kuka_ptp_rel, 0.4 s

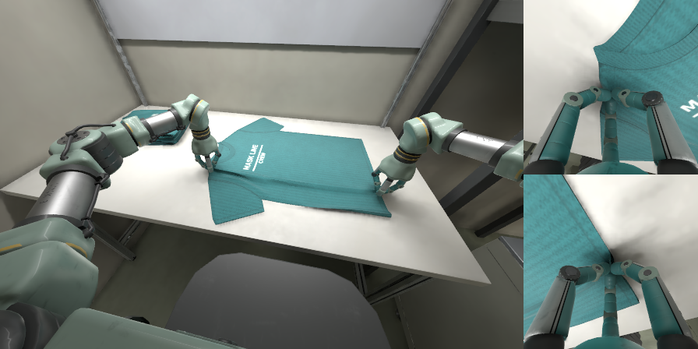R joints 97 42 -107 76 -110 95 -26, 581 -321 18, 0 0 -100, -87 -50 0, 2, tips 0 -9 143, 7 4 143, -8 4 143. L joints 85 43 -85 76 -130 111 -33, 581 316 19, -1 0 -100, 87 -50 -1, 1, tips 0 10 143, 6 -4 142, -7 -4 143. Torso joints 253. Base. Camera 108 15 492, 70 14 -70, 19 -98 0

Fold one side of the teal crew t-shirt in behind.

R: PTP_REL {A1 3.32, A2 -0.03, A3 -0.37, A4 -0.06, A5 0.48, A6 3.27, A7 -1.79}
R: GRIP(24.9)
L: PTP_REL {A1 3.61, A2 0.04, A3 -0.93, A4 0.10, A5 0.59, A6 3.09, A7 -1.45}
L: GRIP(23.5)
L: SET_thumb({thumb_x 0.0, thumb_y -0.4, thumb_z -1.1})
